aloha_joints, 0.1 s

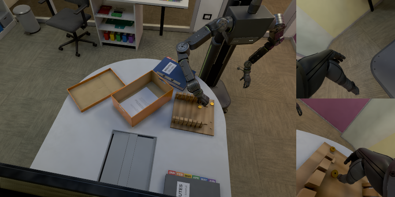R joints 38 63 -45 79 104 -63 -65, 505 -364 823, 0 1 -100, 45 89 1, 21, tips 12 16 104, 13 63 106, 5 37 62, -8 34 55, -18 33 50. L joints -26 42 -60 83 -68 -42 124, 106 244 502, 0 0 -100, -100 0 0, 81, tips 13 10 103, 18 -89 104, 3 -90 105, -11 -90 102, -24 -88 86. Torso joints 698. Base. Camera 1180 -836 1914, -57 7 -82, 10 100 1
[-0.457, 0.741, -1.050, 1.454, -1.195, -0.731, 2.161, 1.00, 0.013, 0.010, 0.103, 0.018, -0.089, 0.104, 0.003, -0.090, 0.105, -0.011, -0.090, 0.102, -0.024, -0.088, 0.086, 0.658, 1.099, -0.777, 1.386, 1.808, -1.105, -1.128, 0.26, 0.012, 0.016, 0.104, 0.013, 0.063, 0.106, 0.005, 0.037, 0.062, -0.008, 0.034, 0.055, -0.018, 0.033, 0.050, 0.698, 0.000, 0.000, 0.000]

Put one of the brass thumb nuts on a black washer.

[-0.457, 0.741, -1.050, 1.454, -1.195, -0.731, 2.161, 1.00, 0.013, 0.010, 0.103, 0.018, -0.089, 0.104, 0.003, -0.090, 0.105, -0.011, -0.090, 0.102, -0.024, -0.088, 0.086, 0.658, 1.102, -0.779, 1.380, 1.820, -1.121, -1.157, 0.26, 0.012, 0.016, 0.104, 0.013, 0.063, 0.106, 0.005, 0.037, 0.063, -0.008, 0.034, 0.054, -0.018, 0.033, 0.049, 0.698, 0.000, 0.000, 0.001]
